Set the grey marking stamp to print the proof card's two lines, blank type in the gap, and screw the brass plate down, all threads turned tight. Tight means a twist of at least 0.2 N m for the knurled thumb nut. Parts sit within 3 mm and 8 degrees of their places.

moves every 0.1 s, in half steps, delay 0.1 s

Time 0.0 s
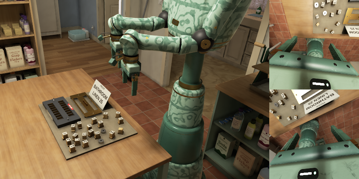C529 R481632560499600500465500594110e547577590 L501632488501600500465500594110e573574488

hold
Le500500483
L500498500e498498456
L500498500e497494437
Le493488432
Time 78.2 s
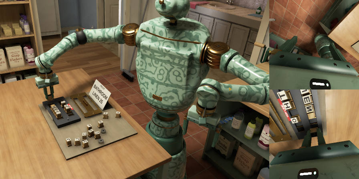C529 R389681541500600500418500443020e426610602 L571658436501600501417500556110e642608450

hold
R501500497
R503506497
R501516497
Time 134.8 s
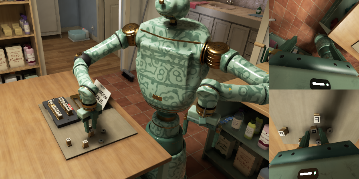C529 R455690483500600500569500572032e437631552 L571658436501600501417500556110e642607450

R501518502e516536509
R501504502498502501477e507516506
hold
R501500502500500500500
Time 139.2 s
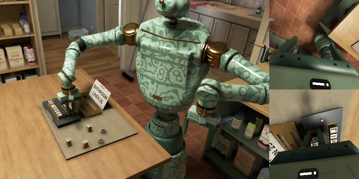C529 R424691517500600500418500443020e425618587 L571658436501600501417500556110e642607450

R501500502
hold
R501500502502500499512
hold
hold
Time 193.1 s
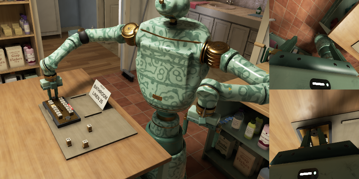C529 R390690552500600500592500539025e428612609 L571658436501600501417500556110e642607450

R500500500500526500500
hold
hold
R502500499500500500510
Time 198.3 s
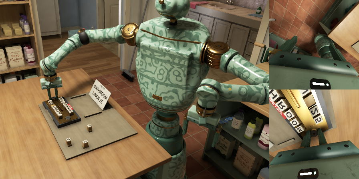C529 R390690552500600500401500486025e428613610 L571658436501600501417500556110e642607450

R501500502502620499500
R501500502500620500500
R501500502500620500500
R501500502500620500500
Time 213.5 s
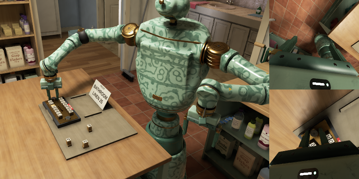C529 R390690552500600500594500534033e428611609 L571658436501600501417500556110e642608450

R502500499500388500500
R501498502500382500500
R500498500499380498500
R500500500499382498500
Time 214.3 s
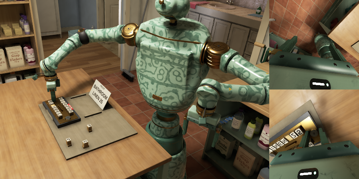C529 R391691552500600500453500588033e428613609 L571658436501600501417500556110e642608450

R500498500500382500500
R501500502500382500500
R501500502500382500500
R500498500500382500500
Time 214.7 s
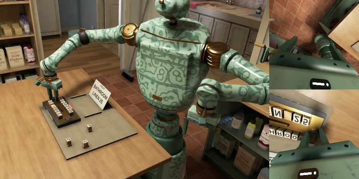C529 R391690552500600500402500520033e428613610 L571658436501600501417500556110e642608450

R500500500500382500500
R500500500500382500500e499496498
R501500502500384500500
R500498500499382498500
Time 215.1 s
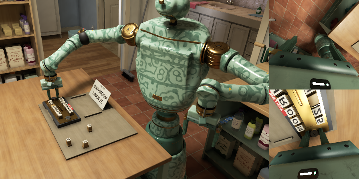C529 R390690552500600500421500438033e428613609 L571658436501600501417500556110e642607450

R501500502499382498500
R500498500498382501500
R501498502498382501500
R500498500500382500500
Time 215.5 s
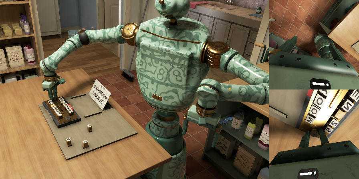C529 R391690552500600500498500400033e429614610 L571658436501600501417500556110e642607450

R500500500500382500500
R500500500500392500480
R500500500500432500500
R501500502500474500500
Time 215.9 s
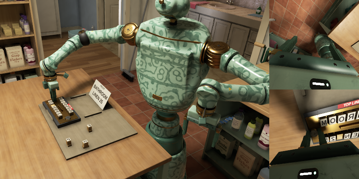C529 R390690552500600500564500423025e429615609 L571658436501600501417500556110e642607450

hold
R501500502500508500500
R500500500500546500500
R500500500500586500500
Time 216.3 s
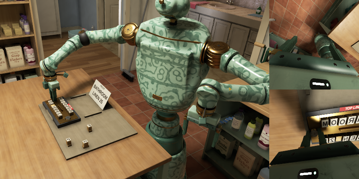C529 R390690552500600500555500417025e429615609 L571658436501600501417500556110e642607450

R500500500500606500500
R501500502500608500500
R501498502501610502500
R501498502501610502500
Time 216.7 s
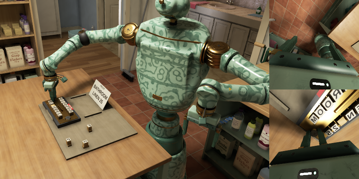C529 R391690552500600500479500402025e429614610 L571658436501600501417500556110e642607450

R501498502500608500500e497492499
R501498502500610500500
R501498502500610500500
R501498502500610500500
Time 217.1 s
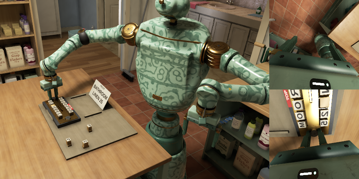C529 R390691552500600500415500448025e428613609 L571658436501600501417500556110e642607450

R501498502502608499500
R501498502502610499500
R501498502502608499500
R501498502500610500500
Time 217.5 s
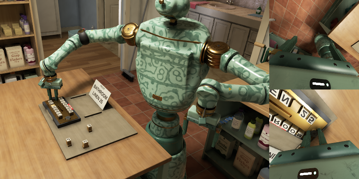C529 R390691552500600500403500525025e428613609 L571658436501600501417500556110e642607450

R501498502500610500500
R501498502500612500500
R501498502502612499500
R500498500500612500500
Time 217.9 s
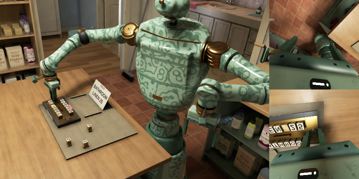C529 R391691552500600500452500588025e428613609 L571658436501600501417500556110e642607450

R500498500501610502500
R501500502500604500500
R501500502500568500500
hold
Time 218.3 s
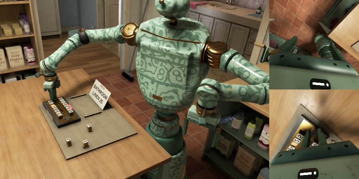C529 R391690552500600500516500599025e428613609 L571658436501600501417500556110e642607450

R501500502500508500500
hold
hold
R500500500500532500500
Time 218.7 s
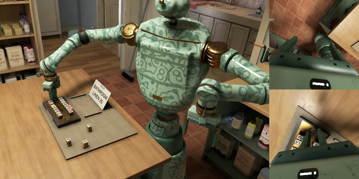C529 R391690552500600500518500598025e428613609 L571658436501600501417500556110e642607450

R500500500500556500500e496490495
R501498502500542500500
R501498502500516500500
hold
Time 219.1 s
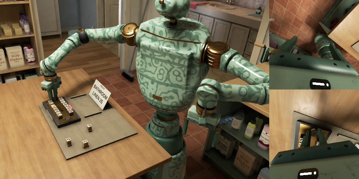C529 R391691552500600500543500590025e428611609 L571658436501600501417500556110e642607450

hold
R501498502500500500510
R501498502500500500507
hold
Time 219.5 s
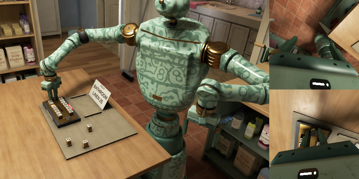C529 R391691552500600500544500590035e428611609 L571658436501600501417500556110e642607450

hold
hold
R500490500
R500476500
R502452499
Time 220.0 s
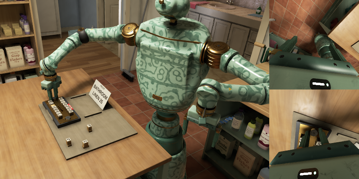C529 R391688552500600500544500590032e428610610 L571658436501600501417500556110e642607450

R507434502500498500500
R522420506500490500500
R542412514502480499500
R563408518500470500500
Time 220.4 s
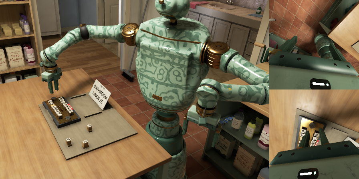C529 R395672553500600500537500593032e430604616 L571658436501600501417500556110e642607450

R576412524500464500500
R580416524501464497500
R576426524501466497500
R559446518501472497500
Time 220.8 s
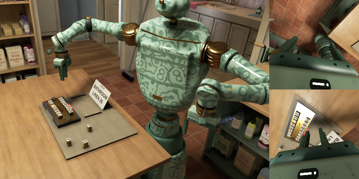C529 R411655558499600500512501599032e435596626 L571658436501600501417500556110e642607450

R541466512501480497500
R522486506501490497500
R508496503
hold
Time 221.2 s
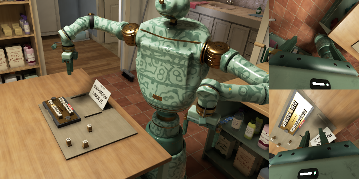C529 R417650560500600500503500600032e437594629 L571658436501600501417500556110e642607450

hold
hold
hold
hold
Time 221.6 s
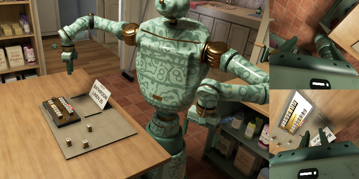C529 R417650560500600500503500600032e437594629 L571658436501600501417500556110e642607450

hold
hold
hold
hold
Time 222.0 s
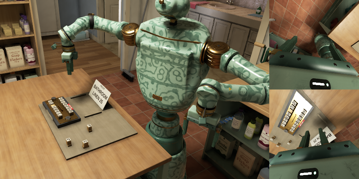C529 R417650560500600500503500600032e437594629 L571658436501600501417500556110e642607450

done
